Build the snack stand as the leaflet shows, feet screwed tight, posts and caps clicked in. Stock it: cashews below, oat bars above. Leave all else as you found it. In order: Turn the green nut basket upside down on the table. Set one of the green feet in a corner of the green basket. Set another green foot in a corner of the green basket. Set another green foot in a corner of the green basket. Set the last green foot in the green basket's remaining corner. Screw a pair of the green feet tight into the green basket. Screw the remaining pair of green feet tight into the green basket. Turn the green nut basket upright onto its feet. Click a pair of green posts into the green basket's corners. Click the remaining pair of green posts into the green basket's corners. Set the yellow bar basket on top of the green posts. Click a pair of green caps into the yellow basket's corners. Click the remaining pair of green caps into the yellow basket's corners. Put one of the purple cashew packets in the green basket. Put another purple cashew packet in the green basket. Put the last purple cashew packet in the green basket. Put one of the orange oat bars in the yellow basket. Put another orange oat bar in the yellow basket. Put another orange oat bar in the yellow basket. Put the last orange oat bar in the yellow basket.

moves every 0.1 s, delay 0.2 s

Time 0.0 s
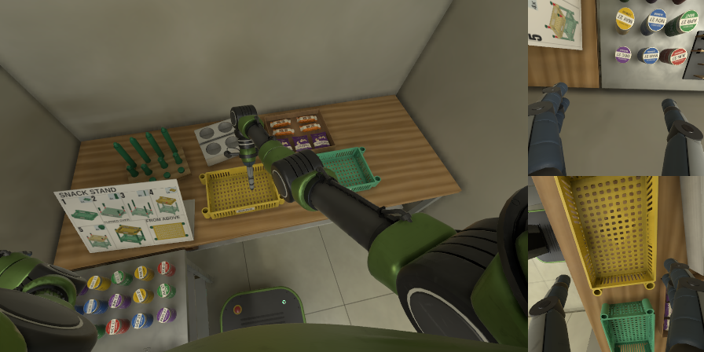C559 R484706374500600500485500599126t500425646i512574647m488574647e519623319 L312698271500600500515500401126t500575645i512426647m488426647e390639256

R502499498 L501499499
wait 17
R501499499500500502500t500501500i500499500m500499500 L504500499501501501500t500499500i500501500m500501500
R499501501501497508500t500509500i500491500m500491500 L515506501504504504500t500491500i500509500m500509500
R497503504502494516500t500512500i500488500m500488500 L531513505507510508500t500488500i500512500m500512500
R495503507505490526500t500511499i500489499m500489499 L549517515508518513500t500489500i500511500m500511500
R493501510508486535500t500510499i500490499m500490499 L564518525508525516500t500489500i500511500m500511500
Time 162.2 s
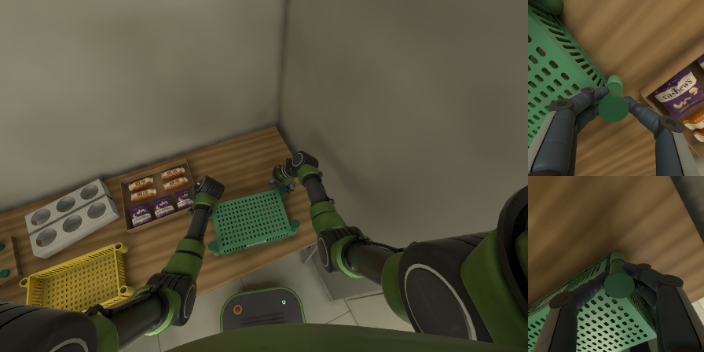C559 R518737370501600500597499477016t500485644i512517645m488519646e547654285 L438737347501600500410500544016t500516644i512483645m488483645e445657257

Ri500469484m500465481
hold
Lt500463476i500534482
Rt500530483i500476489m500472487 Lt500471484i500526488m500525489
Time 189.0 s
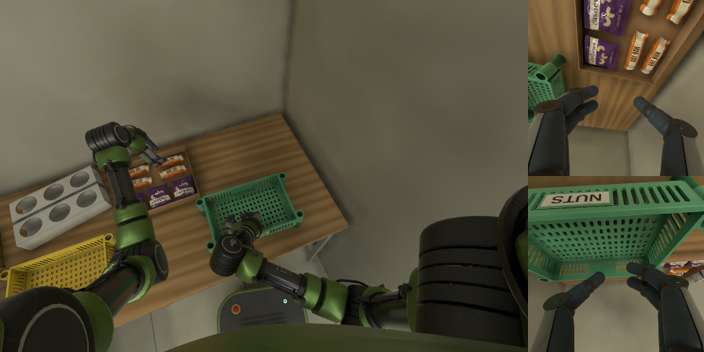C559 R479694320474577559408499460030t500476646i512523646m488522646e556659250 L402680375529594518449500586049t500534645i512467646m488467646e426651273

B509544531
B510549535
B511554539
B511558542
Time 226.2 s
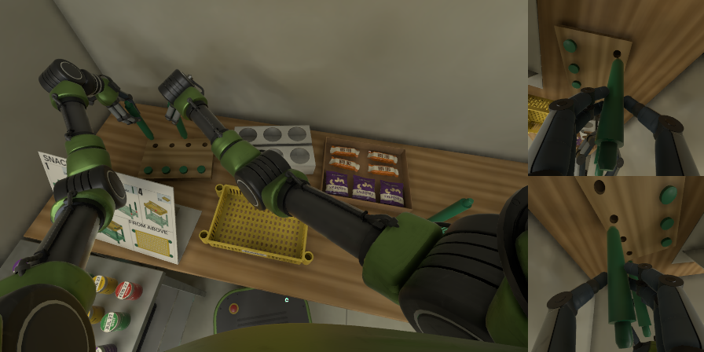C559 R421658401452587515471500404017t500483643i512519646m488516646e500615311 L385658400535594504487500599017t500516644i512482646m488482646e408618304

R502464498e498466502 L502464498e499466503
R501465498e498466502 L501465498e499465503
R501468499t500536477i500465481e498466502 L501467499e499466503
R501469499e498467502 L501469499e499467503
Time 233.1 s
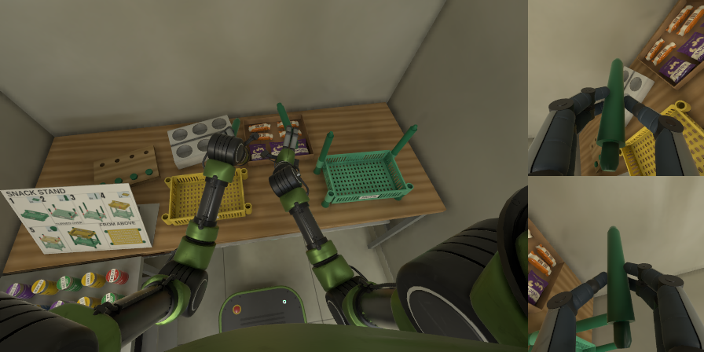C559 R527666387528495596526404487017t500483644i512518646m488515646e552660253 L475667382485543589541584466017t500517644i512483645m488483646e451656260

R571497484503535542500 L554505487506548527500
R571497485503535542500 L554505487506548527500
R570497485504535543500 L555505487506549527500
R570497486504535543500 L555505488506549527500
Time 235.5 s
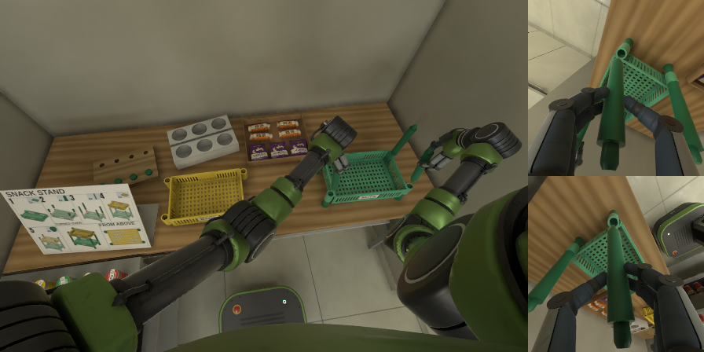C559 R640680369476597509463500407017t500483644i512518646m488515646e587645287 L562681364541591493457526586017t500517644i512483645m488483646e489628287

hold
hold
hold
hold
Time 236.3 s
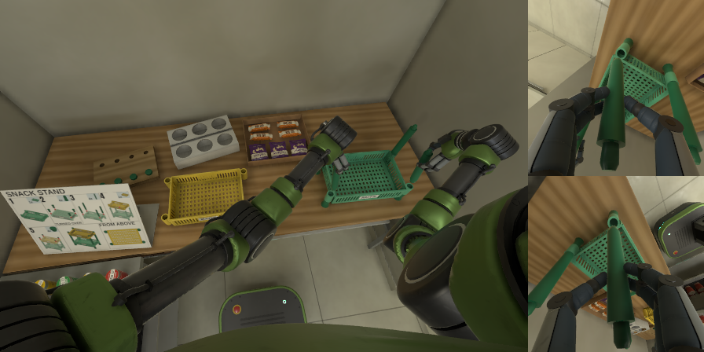C559 R640681369476597509463500407017t500483644i512518646m488515646e587645287 L562681364542591493457526586017t500517644i512483645m488483646e489629287

R498498499
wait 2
R500503498 L498503497500500501500
R502508498 L498507497499500501500
R503513498499500499500 L498511496
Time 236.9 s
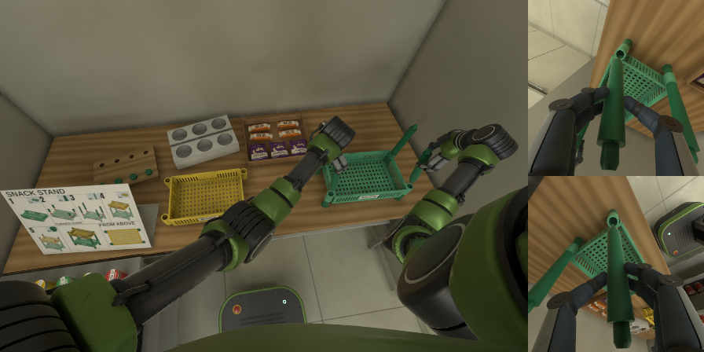C559 R639681369476597509463500407017t500483644i512518646m488515646e586646287 L561681364542591493457526586017t500517644i512483645m488483645e488629287

R504515499 L499513496498500501500
R504515499498500499500 L498514496
R503514499 L498513497498501501500
R502511499 L498510497
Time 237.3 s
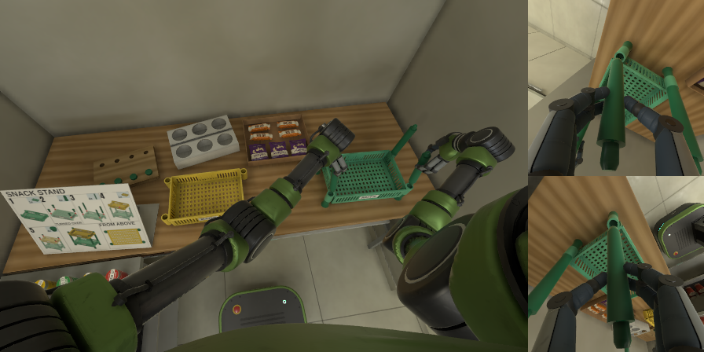C559 R640685369476597508463499407017t500483644i512518646m488515646e587645287 L561685364540591492457527586017t500517644i512483645m488483645e489628288

R500508498 L499507498
R499506499 L499506499
R497504499 L498504500
R496503500 L497503501
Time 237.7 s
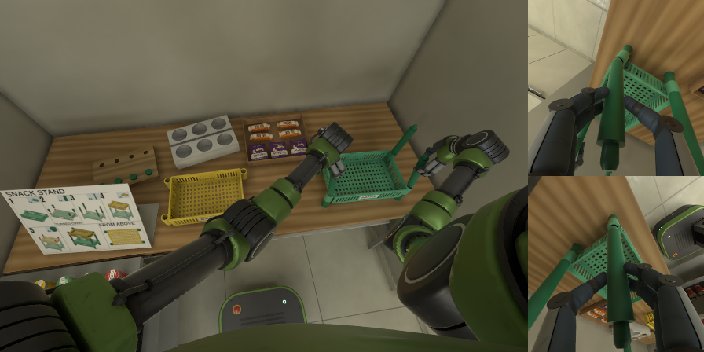C559 R641689369477597507463498407017t500483644i512518646m488515646e587645287 L561689363540591490457528586017t500517644i512483645m488483645e489628288

R496502500 L497503501501500500500
R499502499501500502500 L499502499502500501500
R503502497502500504500 L501502495505500502500
R511502494504500510500 L504501487510500505500
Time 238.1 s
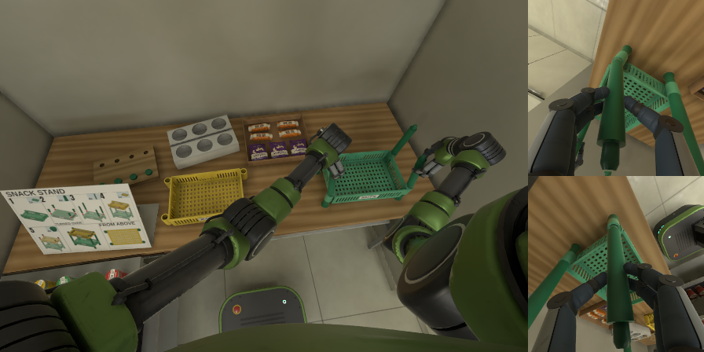C559 R641690369477597507463498407017t500483644i512518646m488515646e586646287 L561690364540591491457527586017t500517644i512483645m488483645e489628288

R516502492506500514500 L507501481514499507500
R520502490507500517500 L509501477517499508500
R520503490507500517500 L510502478517500508500
R514502492506500512500 L507501483512500506500
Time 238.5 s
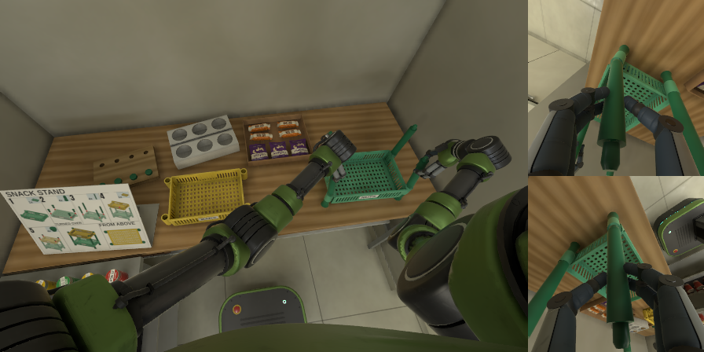C559 R644691368467594511464498407017t500483644i512518646m488515646e593642287 L562691360535594500456516588017t500517644i512483645m488483645e490632281

R507500495
hold
hold
hold
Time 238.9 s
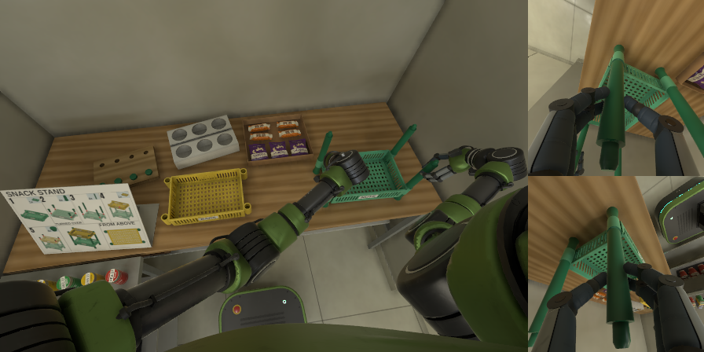C559 R648692366455588516464499407017t500483644i512518646m488515646e598639288 L564691357528595513455502589017t500517644i512483645m488483645e490635277

hold
hold
hold
R500499498 L500500498
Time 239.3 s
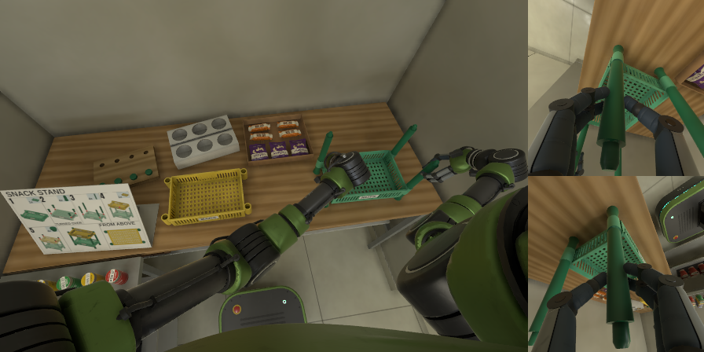C559 R648692366455588516464499407017t500483644i512518646m488515646e598639287 L564691356528595513455502589017t500517644i512483645m488483645e491635277

hold
Rt500535481 Lt500464478m500535479
hold
hold
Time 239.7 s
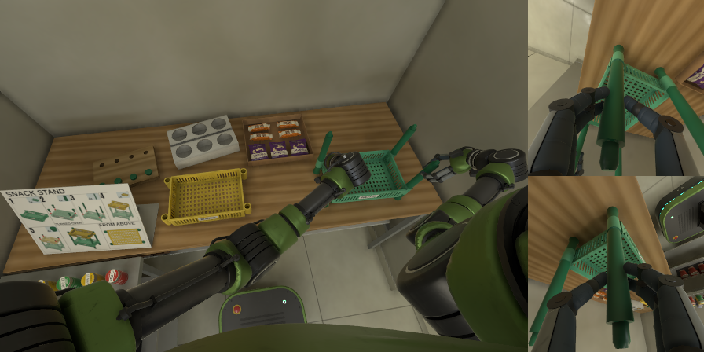C559 R648692366455588516464499407017t500483644i512518646m488515646e598639287 L565692356528595513455502589017t500517644i512483645m488483645e491635277

R499501499 L499502498
R499504499 L499505498
R499507499 L499507499
R499509498 L499509499
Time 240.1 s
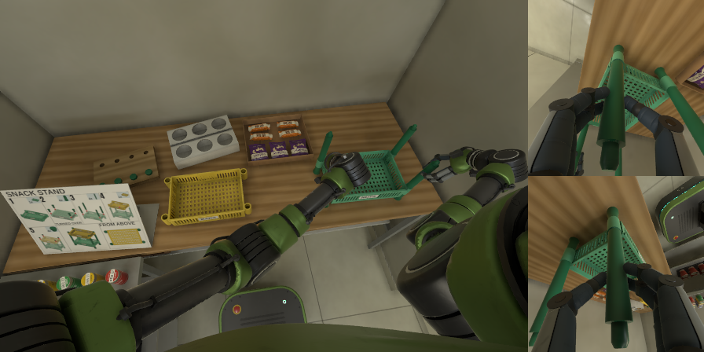C559 R649693366455588517464499407017t500482644i512518646m488515646e598639288 L565692356528595513455502589017t500517644i512483645m488483645e491635277

R499513498 L499511499
R499516498499500501500 L499515499
R498518499 L499517499
R498520499t500539474i500468484m500469484 L499519499t500461473i500530484m500532484
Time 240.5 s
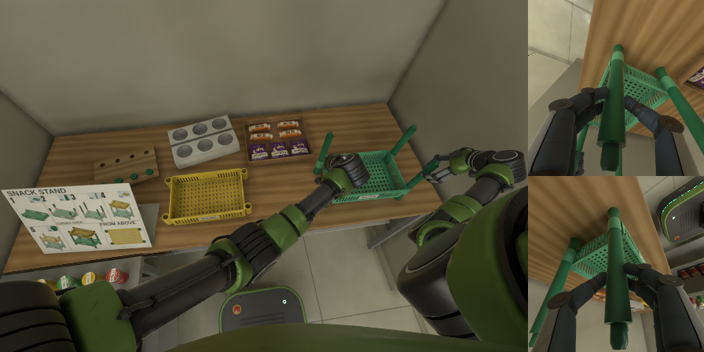C559 R650694367455588517464500407017t500482644i512517645m488514645e601638290 L566693358529595513455501589017t500517644i512483645m488483645e493634279

R497520499 L499519499
R499520499
hold
hold
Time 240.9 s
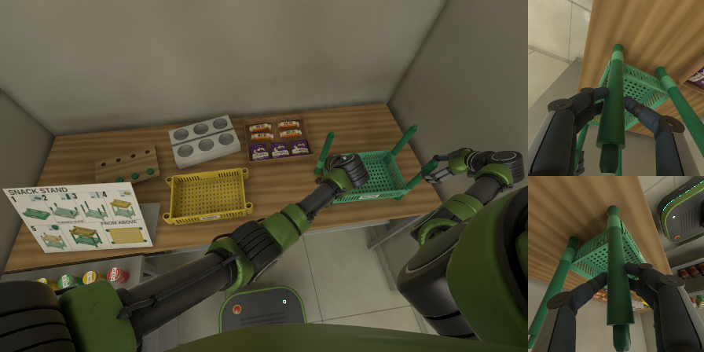C559 R651694368455587517464500407017t500484643i512519645m488515646e603637291 L567694358530594514455501589017t500516643i512482645m488482645e495633280

hold
R501509498t500520490i500482494m500482493 L499508499t500479490i500517494m500518494
R501500498t500499500i500499500m500499500 L499500499t500500501i500501500m500501500
R501498498t500499500i500501500m500501500 L499499499t500501500i500499500m500499500
Rt500498500i500503500m500502500 L499499499t500502500i500498500m500498500
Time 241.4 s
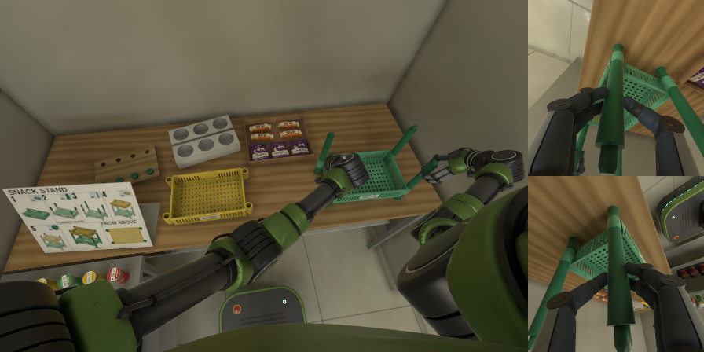C559 R650694368454587517464499407018t500483643i512519645m488516646e602638291 L567693358530595513455502589018t500516643i512482645m488482645e494634280

R500497498t500498500i500503500m500502499 L499498498t500503499i500497500m500497500
Rt500492501i500508501m500510500 Lt500509500i500492500m500492500
Rt500484502i500511501m500516500 Lt500515501i500486501m500487500
R498495498t500488502i500509501m500513500 L497497498t500512502i500490502m500490501
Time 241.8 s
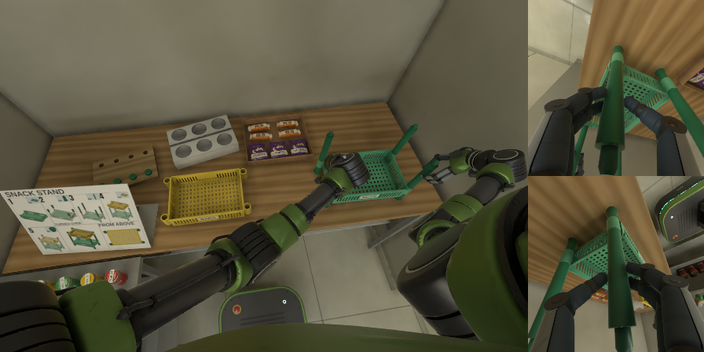C559 R648694366454587516464498407025t500479643i512523646m488520646e598638287 L565693356528595512455502589025t500520643i512479645m488478646e490634276

R502491497m500506500 L497492498i500494501
R508483496 L495485498
R514472494 L492474496
R518463492 L488465494
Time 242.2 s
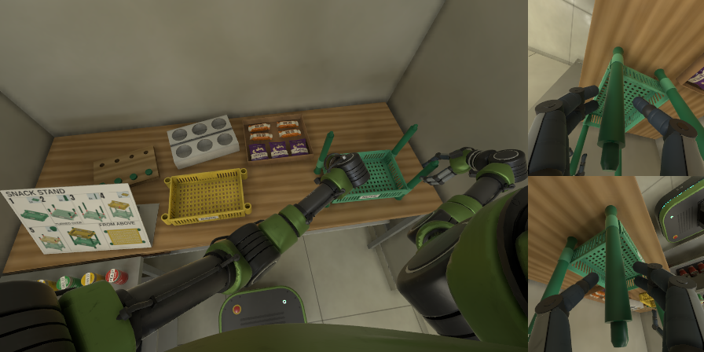C559 R649692366454587516464498407049t500467645i512532647m488533646e599638288 L565692356528595513455502589049t500533645i512468647m488468647e491635277

R518463491 L486459492
R514468492 L485457493
R508479495 L487462494
R504489497 L490470495
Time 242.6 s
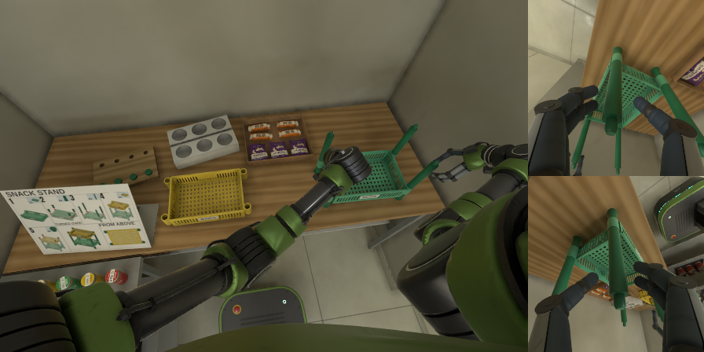C559 R655682364454587516464498407049t500467645i512532647m488533646e603635288 L561681355528595513455502589049t500534645i512467646m488467647e487638275

L494481496
hold
hold
hold
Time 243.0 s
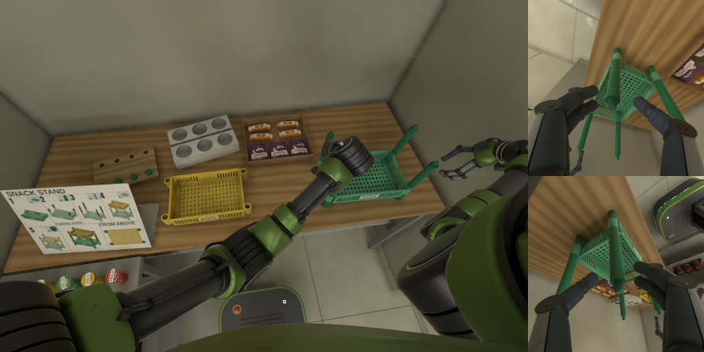C559 R656678363454587516464498407049t500467645i512532647m488533646e604634288 L558672353528595513455502589049t500534645i512467646m488467647e487638275

hold
R499497484499496495500t500504500i500496500m500496500 L491502498501498499500t500496500i500504500m500504500
R498495468498491490500t500505500i500495500m500490500 L482504497502496499500t500495500i500505500m500505500
R489495449496482482500t500505500i500495500m500495500 L468509494503493498500t500495500i500505500m500505500
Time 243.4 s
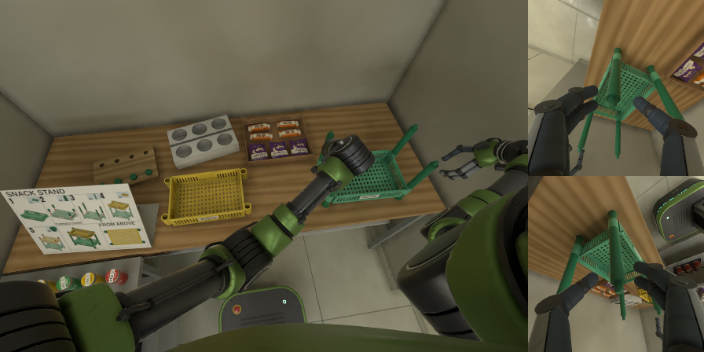C559 R656678363454587516464498407049t500467645i512532647m488533646e604635288 L558672353528595513455502589049t500534645i512467646m488467647e486639274

R476495438494474475500t500505500i500495500m500495500 L456512492504491498500t500495500i500505500m500505500
R458498438492466471500t500505500i500495500m500496500 L447515490505489498500t500495500i500505500m500505500
R444500445491461469500t500505499i500496499m500496499 L443516490505487498500t500499500i500501500m500501500
R432504457490458469500t500517494i500487496m500486496 L443516490505487497500t500490497i500508498m500508498
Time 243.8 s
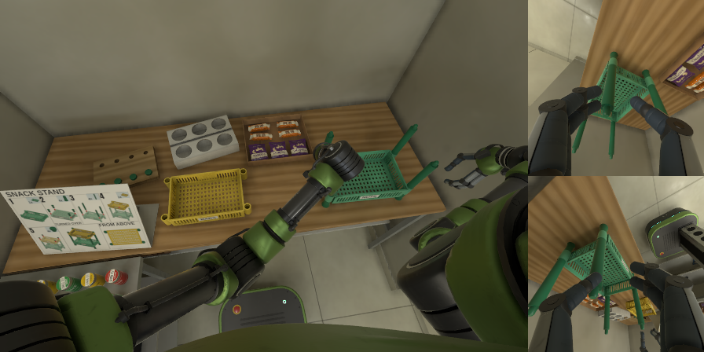C559 R653677348471596505483500401036t500473645i512526647m488526647e593645280 L548675352529594518448500586037t500527645i512473646m488474647e477646269

R425507466490457470500t500505499i500496499m500496499 L443517491505487497500t500498500i500502500m500502500
R421510474489456471500t500496501i500502501m500502501 L443517491505487498500t500491497i500507498m500507498
R419511479489455471500t500492503i500505502m500506502 L443517490506487498500t500503501i500499501m500498501
R418512484489454472500 L444516490506487498500m500498501
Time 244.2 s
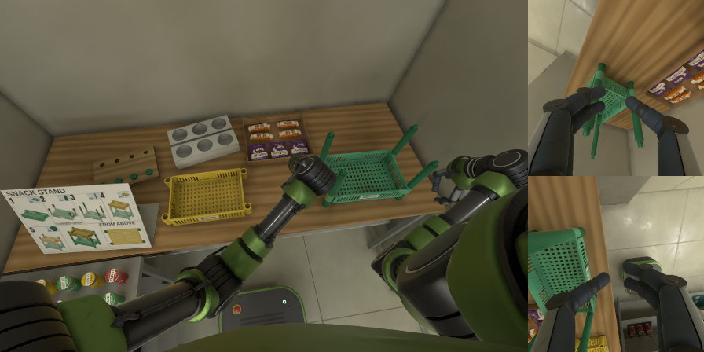C559 R634679334508599490526488404018t500483643i512518645m488517645e571656269 L531680350529592527436497577026t500521644i512478646m488478646e466653260

R418513487489454473500t500498501 L443516490506487498500t500505502
R419514490489455473500 L443516490505487498500
R420515492489455474500 L443517490505487498500i500499500
R422516494489454474500 L444517490505487498500
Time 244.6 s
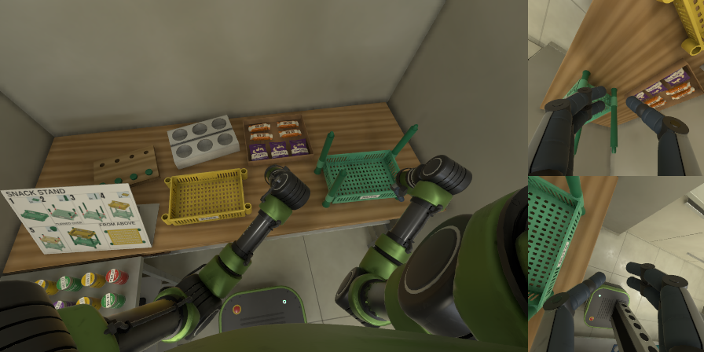C559 R609683329544590492561463430029t500476645i512522646m488522646e551660251 L513685347526589537426494567029t500524645i512478646m488477647e455658250

R424517495488454475500 L444517490505487498500
R427518497488454475500 L444516490505487497500
R429518498488454475500 L444517490506487497500
R431519499488454475500 L444517491506487498500
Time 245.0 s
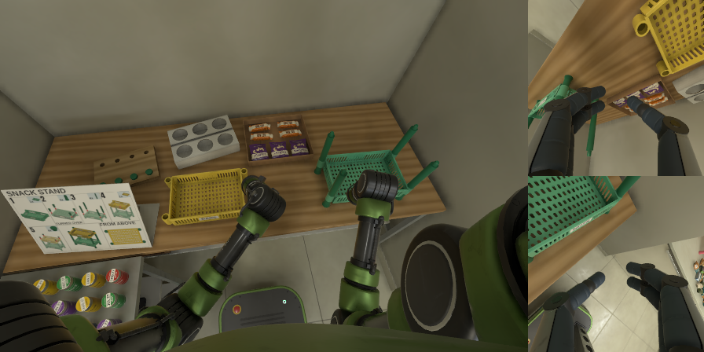C559 R585688328568573510572437471030t500476646i512522646m488522646e551658233 L495691344523586545417493555030t500524646i512477646m488477647e446660240

R432519500487454476500 L444517491506487498500
R435519501486454476500 L444516491505487498500
R437519501485454476500 L444517490505487498500
R439519502485454475500 L445517490505487498500
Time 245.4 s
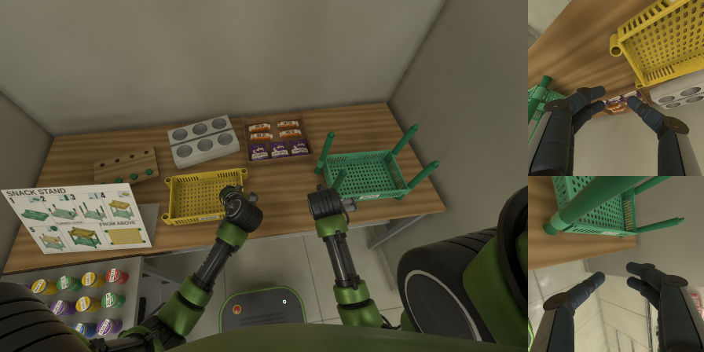C559 R563693329574555538554417515030t500476646i512522646m488522646e562656230 L477696342518583553410492542030t500524646i512477646m488477647e439659229

R441519502485455475500 L445517490506487498500
R443519503485455475500 L444516491506487498500
R445519504485456474500 L444516491506487498500
R446519504484456474500 L444517490505487498500
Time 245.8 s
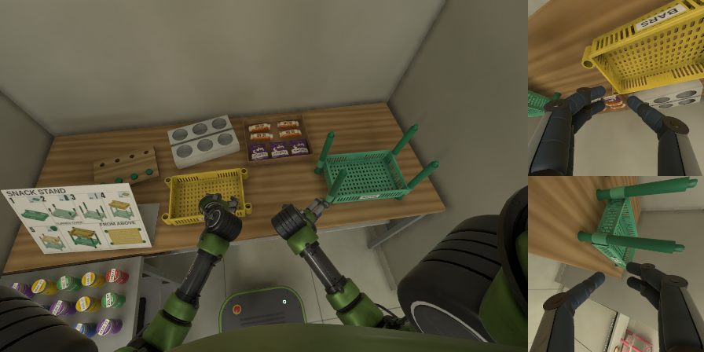C559 R543699330562544565513413547030t500476646i512522646m488522646e567657237 L459702339512579560405493529030t500524646i512477646m488477647e437658219

R447518505484456474500 L445517490505487498500
R448518506484456473500 L445517490505487498500
R449518507484456473500 L445517491506487498500
R449518508484457472500 L445516491506486498500
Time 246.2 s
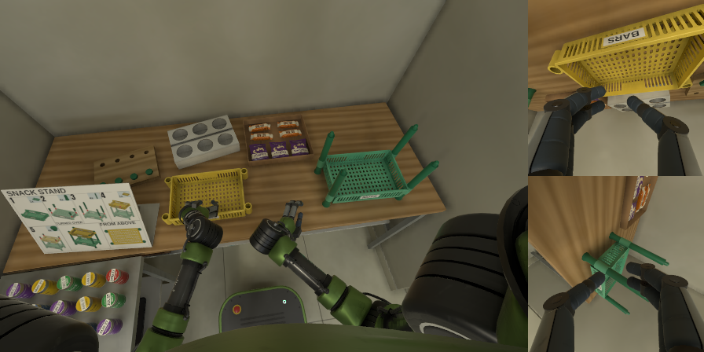C559 R526705332537542583462425555030t500476646i512522646m488522646e565658243 L441707337506575566401494515030t500524646i512477646m488477647e439657212

R448517509484457471500 L445517491505486498500
R444516511484458470500 L445517491505487498500
R441516513485458469500 L445517491505487498500
R436515516485459469500 L450517494505488498500
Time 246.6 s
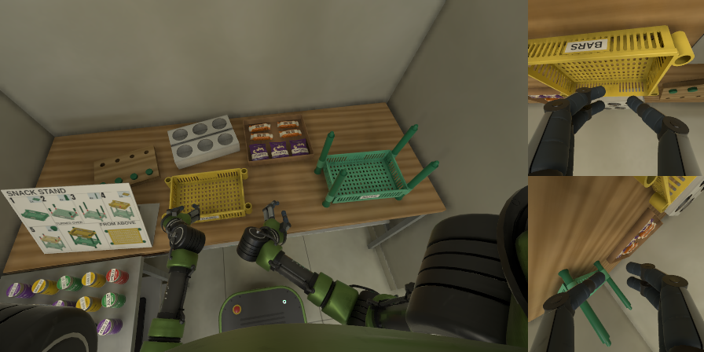C559 R508711335510549586420453536030t500476646i512522646m488522646e559659249 L423713334498571570400497500030t500524646i512477646m488477647e445656210

R434515518487461469500 L457517498504490498500
R441516522489469474500 L470518506503493499500
R454518524493478481500 L482518513
R471519524496487489500 L491516515
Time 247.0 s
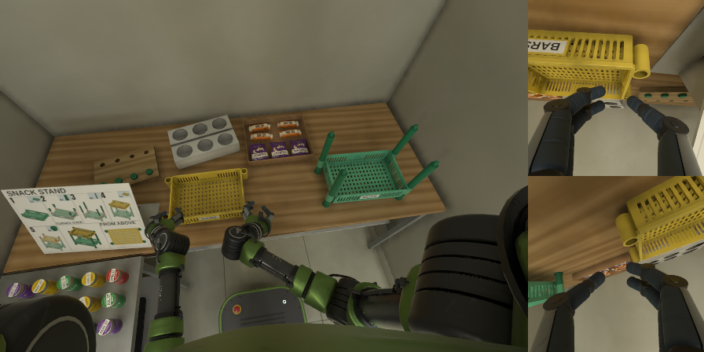C559 R487717340492562578401488500030t500476646i512522646m488522646e545659257 L407718332491567573401500488030t500524646i512477646m488477647e449657214

R485517521 L496512512
R495512513 L500507507
hold
hold
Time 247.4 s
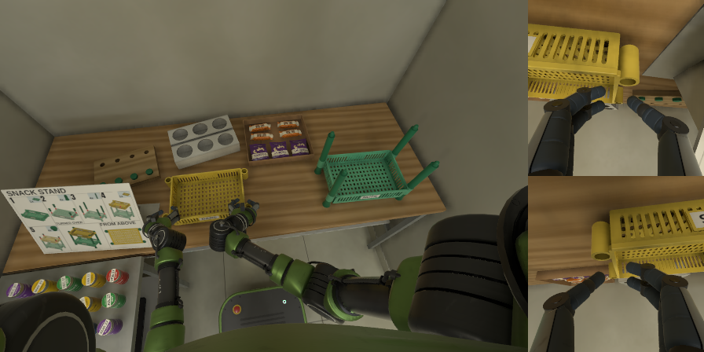C559 R478723347490567574401501485030t500476646i512522646m488522646e536658262 L404724336489567574401500485030t500524646i512477646m488477647e448658219

hold
hold
hold
hold
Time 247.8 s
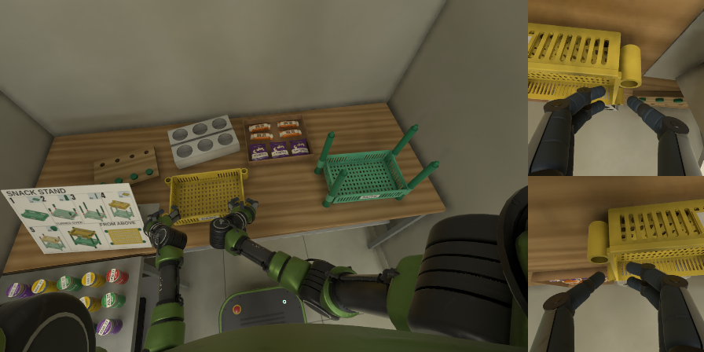C559 R477724348489567573401501485030t500476646i512522646m488522646e536658263 L404724337489567574401500485030t500524646i512477646m488477647e448658220

R501500500
R502500501 L501499500
hold
hold
L501500500
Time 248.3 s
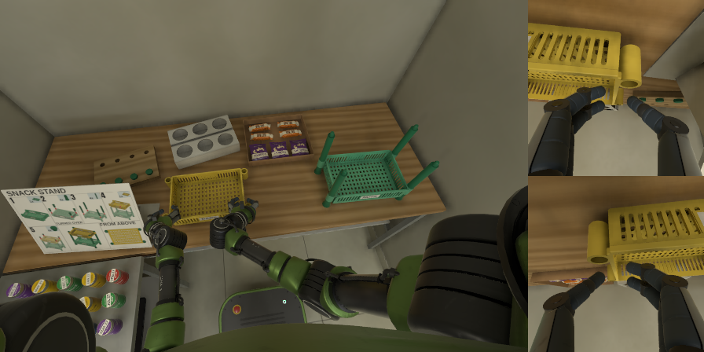C559 R478724349489567573401501485030t500476646i512522646m488522646e536658263 L404724337489567574401500485030t500524646i512477646m488477647e448658220

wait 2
L501499499
R500502502 L501501502
R500507507 L501506507
R499514514500500501500 L500513515500499500500
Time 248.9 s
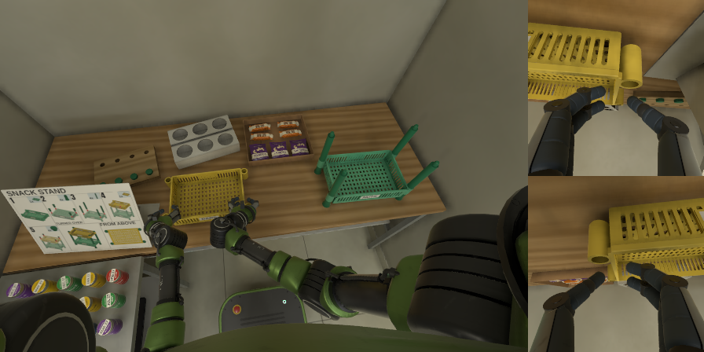C559 R478724349489567573401501485030t500476646i512522646m488522646e536657263 L404724338489567574401500485030t500524646i512477646m488477647e448658220

R499520521 L499519521
R498522523t500505500i500496500m500496500 L498521523t500495500i500505500m500505500
R498519521 L498519521
R499514515t500505500i500496500m500496500 L499513515t500495500i500505500m500506500
